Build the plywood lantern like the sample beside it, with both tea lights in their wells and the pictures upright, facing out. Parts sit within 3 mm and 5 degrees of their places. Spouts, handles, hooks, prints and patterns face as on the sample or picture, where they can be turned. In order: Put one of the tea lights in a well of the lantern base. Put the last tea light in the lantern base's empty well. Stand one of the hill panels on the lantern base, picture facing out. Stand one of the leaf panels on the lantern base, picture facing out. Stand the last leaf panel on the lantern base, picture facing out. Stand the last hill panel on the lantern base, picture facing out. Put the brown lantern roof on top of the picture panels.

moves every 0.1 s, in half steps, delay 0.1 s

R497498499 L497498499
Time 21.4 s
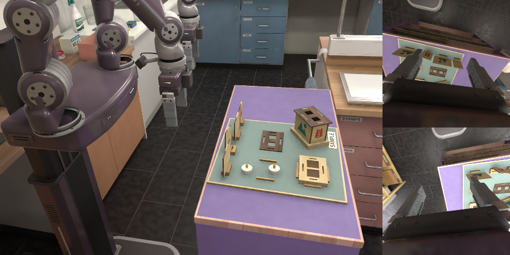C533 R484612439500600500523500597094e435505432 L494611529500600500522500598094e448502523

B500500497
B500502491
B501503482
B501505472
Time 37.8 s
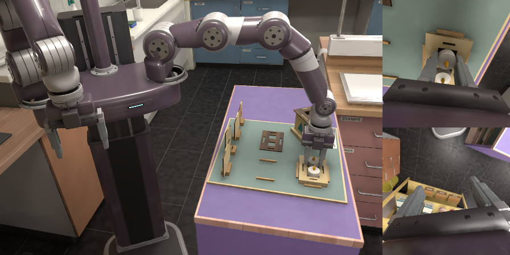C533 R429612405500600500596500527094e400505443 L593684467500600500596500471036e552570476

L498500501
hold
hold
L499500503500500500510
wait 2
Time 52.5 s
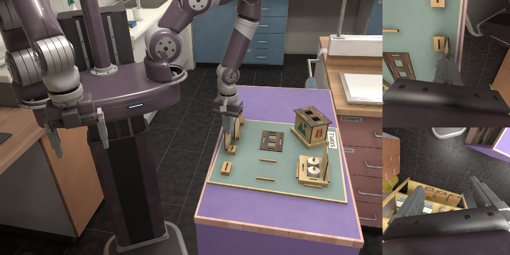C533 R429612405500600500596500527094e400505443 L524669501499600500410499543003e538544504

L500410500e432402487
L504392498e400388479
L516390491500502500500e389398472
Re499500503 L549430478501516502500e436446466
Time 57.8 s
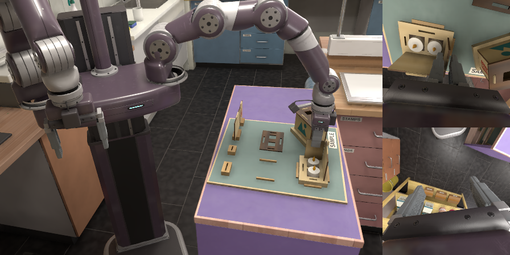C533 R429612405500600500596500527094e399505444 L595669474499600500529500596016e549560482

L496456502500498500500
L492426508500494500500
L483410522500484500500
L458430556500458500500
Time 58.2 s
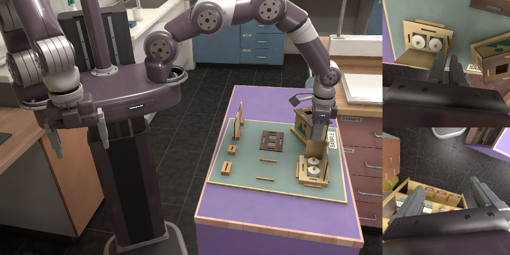C533 R429612405500600500596500527094e399505444 L594660475500600500527500596016e547553482

L435464588500432500500
L422490604501420502500
L417504608501414502503
L415512609501414502500
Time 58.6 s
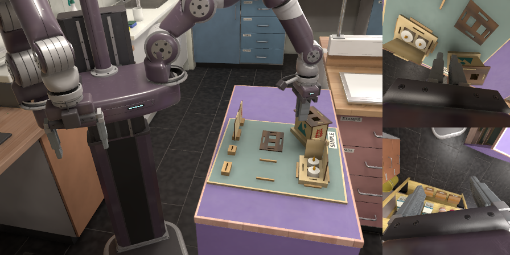C533 R429612405500600500596500527094e399505444 L582651491500600500483500599016e540539492

L415512609501414502500
L417510608503414501500
L417510608503416501500
L414512607501424502500
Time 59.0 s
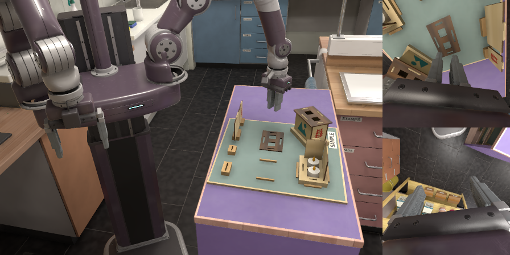C533 R429612405500600500596500527094e399505444 L565654514500600500427500569019e534535507

L416512606501436502500
L424514599503460501500
L434516586503484501500
L451518559
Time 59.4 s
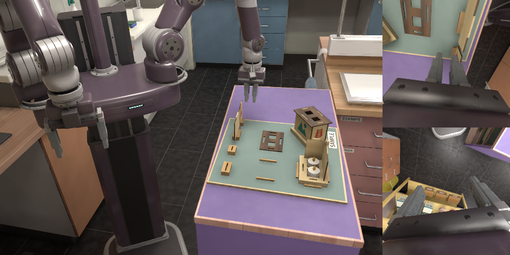C533 R429612405500600500596500527094e399505444 L547657536500600499405500530019e525535524

L473520533502498499500
L488514514
hold
hold
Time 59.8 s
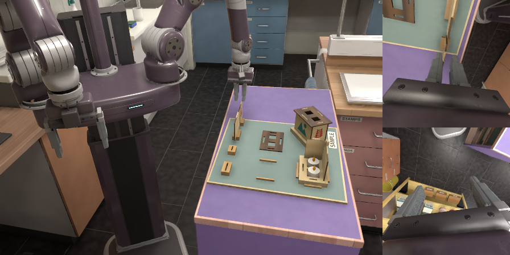C533 R429612405500600500596500527094e399505444 L541660545500600499404500528019e522538531

L497498499
L497500499
L501506502
L505516502500500500497
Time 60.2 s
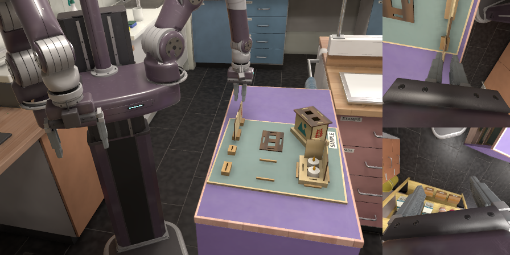C533 R429612405500600500596500527094e399505444 L540661545500600500404500528019e522538531

L504526500
L502534499
L499530498
L499518498
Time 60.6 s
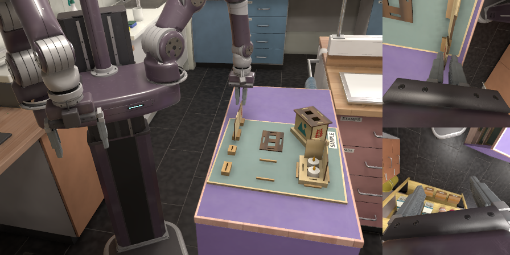C533 R429612405500600500596500527094e399505444 L542665546499600500404499528016e525543533

L497508499
hold
hold
L498498501500500500484
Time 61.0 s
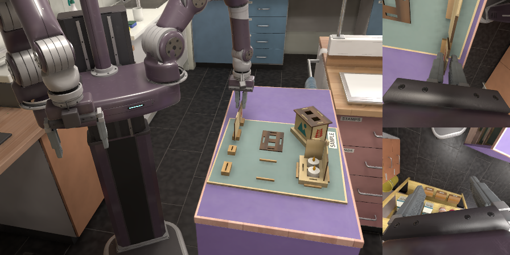C533 R429612405500600500596500527094e399505444 L542669546500600500404500528016e526545534

hold
L499498498
hold
hold
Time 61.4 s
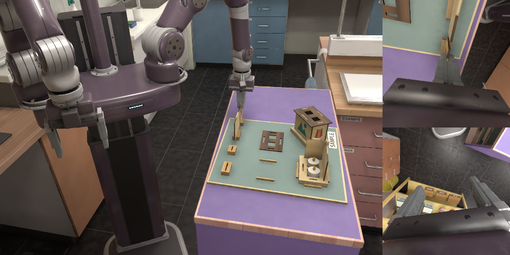C533 R429612405500600500596500527094e399505444 L542669546500600500404500528003e526545534

hold
hold
L498478501
L498458496
L506440478
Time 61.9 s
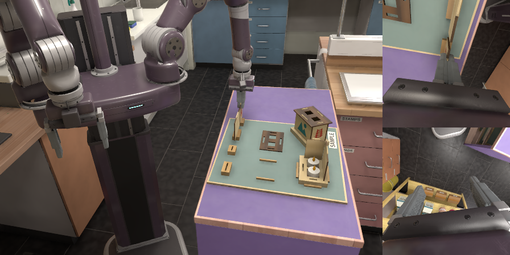C533 R429612405500600500596500527094e399505444 L542668546500600500404500528003e525544533

L515432453500502500500
L528456417500508500500
L540488386498514501500
L545506373498534501500
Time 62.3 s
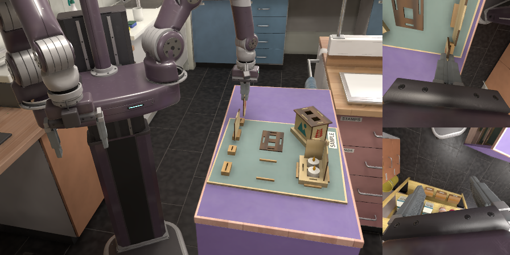C533 R429612405500600500596500527094e399505444 L545656536500600501405500530003e525534523

L544508371498556501500
L544506371497570499500
L542506370497576499500
L542506370497578499500
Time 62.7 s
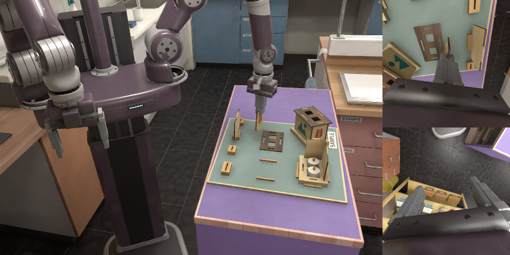C533 R429612405500600500596500527094e399505444 L556657509499600501422498562003e533535504

L544506371497578499500
L544506371497576499500
L544508371497576499500
L545506373497576499500
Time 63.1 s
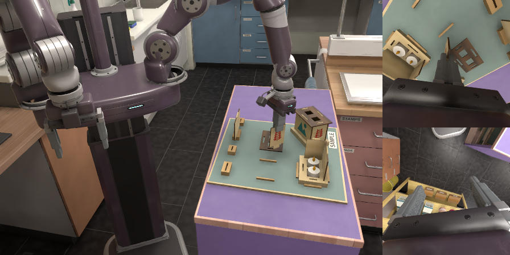C533 R429612405500600500596500527094e399505444 L565659484499600501462498592003e537539484

L545508380498574501500
L553510398498558501500
L561512423497540499500
L553512454497522499500
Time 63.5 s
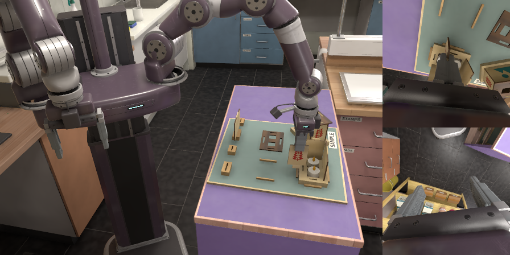C533 R429612405500600500596500527094e399505444 L577661456499600502519499598003e540547469

L538510476
L522504491
L507500497
hold
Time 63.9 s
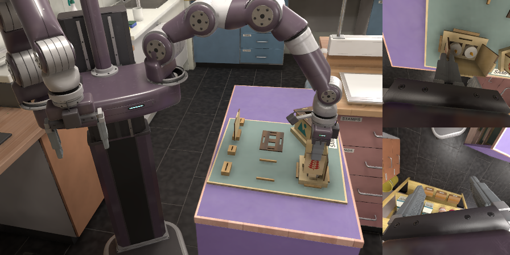C533 R429612405500600500596500527094e399505444 L586663449499600501528500596003e543554466

hold
hold
hold
L500500500499500498500
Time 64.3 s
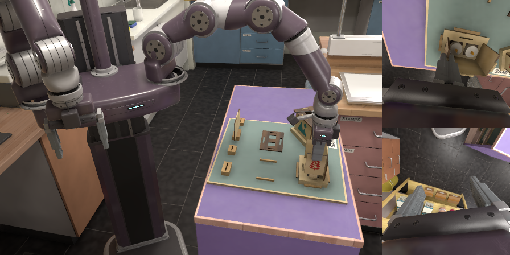C533 R429612405500600500596500527094e399505444 L587663449499600500529500596003e543555466

L500502500497500499500
L498506501
L498508501
L498512501
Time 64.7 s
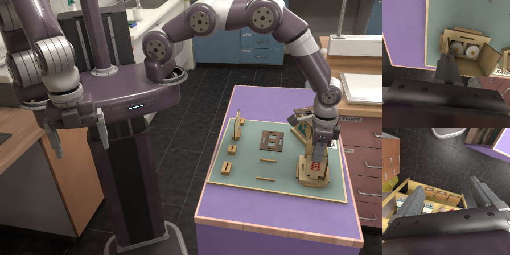C533 R429612405500600500596500527094e399505444 L587665449500600499529501596003e543556466

L498516501
L496522502
L496528502
L496528502
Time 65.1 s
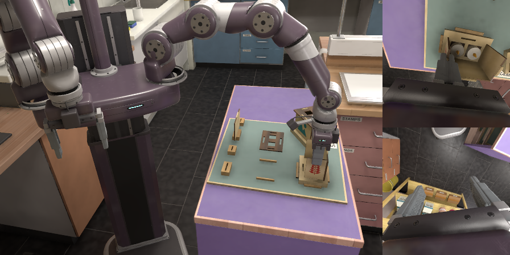C533 R429612405500600500596500527094e399505444 L587668448500600499529501596003e544558466

L496530502
L496538502
L496544502
L496546502
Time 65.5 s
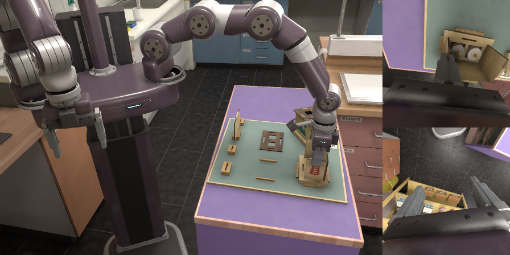C533 R428612405501600500596499527094e400505444 L587669448500600499529501596003e545561465

hold
hold
L497530503
L497516503
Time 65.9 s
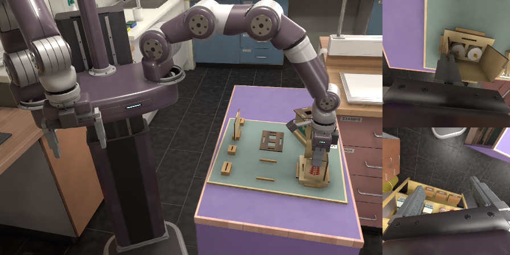C533 R428612405501600500596499527094e400505444 L587669448501600499529501596003e545561465

L496508502
L496502502501500502513
L496500502
hold
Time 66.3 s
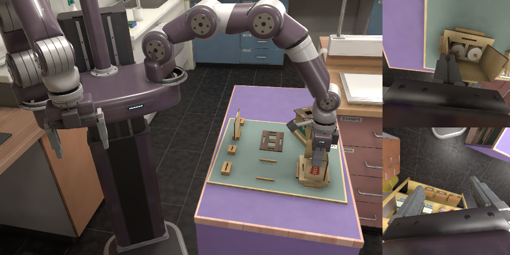C533 R429612405500600500596500527094e399505444 L587669448500600499529501596016e544559466

hold
hold
hold
hold
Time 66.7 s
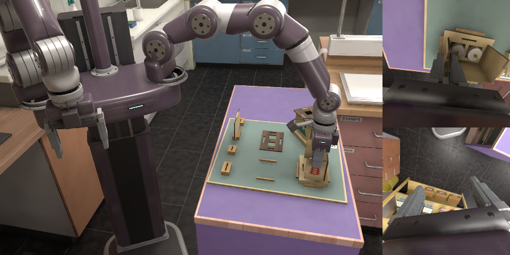C533 R429612405500600500596500527094e399505444 L587669448500600499529501596016e544559466

hold
L499480503
L496456506500502500500
L482434520500512500500
L467424542500524500500
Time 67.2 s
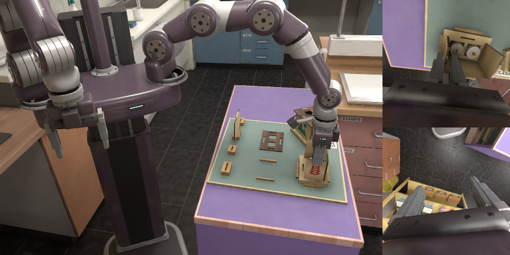C533 R429612405500600500596500527094e399505444 L587665449500600499529501596016e543556466

L446444574500544500500
L429474601503560501500
Re502498499 L420492611503566501500e484450556
L418496612501568502503
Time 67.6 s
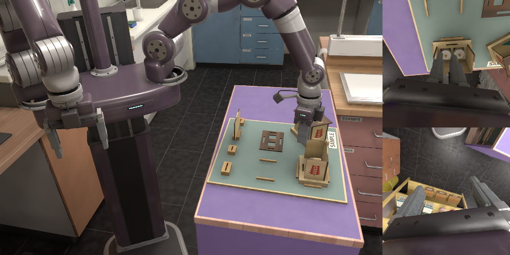C533 R429612405500600500596500527094e399505444 L576654463501600499557500582016e537540475

L418498612501568502500
L418498610503568501500
L416496611503568501500
L417496612501568502500
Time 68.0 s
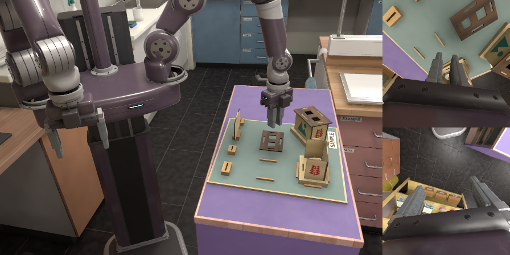C533 R429612405500600500596500527094e400505444 L559653487501600499589500545019e533532489

L418498612501568502500
L421500608503566501500
L429510596503560501500
L443522576501548502500
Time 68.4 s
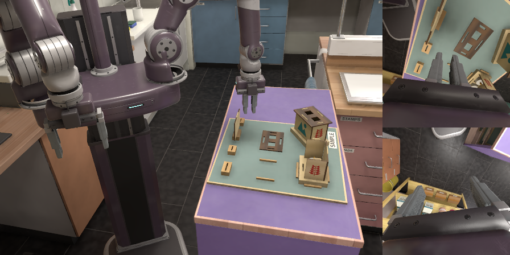C533 R429612405500600500596500527094e400505444 L544653508500600499600500502019e526528507

L465530547501530502500
L487532521500512500500
L498518505500504500500
hold
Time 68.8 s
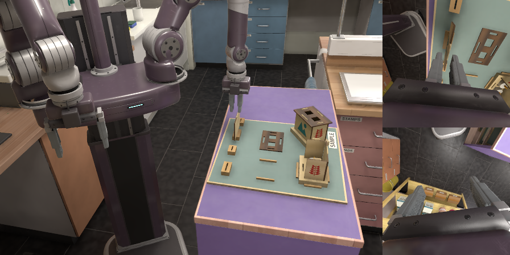C533 R429612405500600500596500527094e400505444 L533660522499600500596501472019e526534518

hold
L498498501
L499500503
L503506503
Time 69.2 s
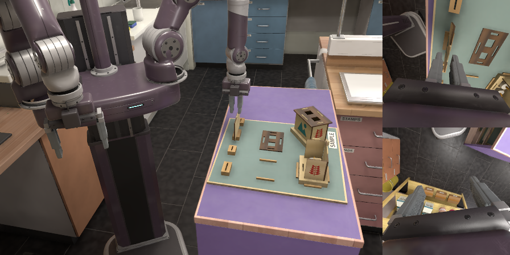C533 R429612405500600500596500527094e400505444 L533660522499600500596501472019e526534518

L508516503500498500497
L505528502
Re500498500 L503534501e497538499
Re500496500 L500530500e491532495
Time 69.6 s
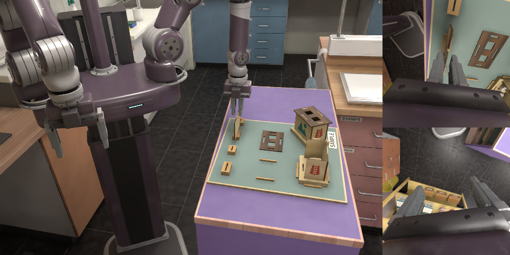C533 R429612405500600500596500527094e400505444 L535664523499600500596501472016e528538519

L497518499
L497508499
hold
hold
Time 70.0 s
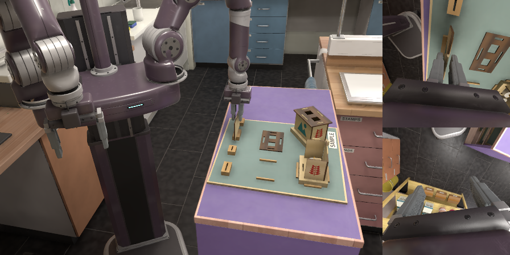C533 R429612405500600500596500527094e400504443 L535669522499600500596501472016e527543519

L497498499500500500484
hold
hold
hold
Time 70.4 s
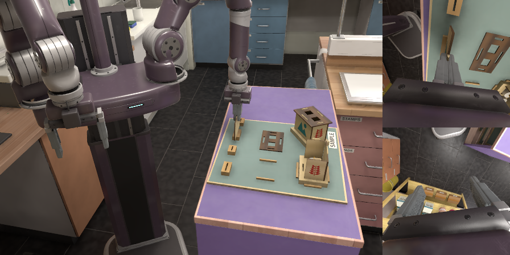C533 R429612405500600500596500527094e400504443 L535669522499600500596501472003e527543519

hold
hold
L498480501
L501460497
Re501500502 L511440485e504444483
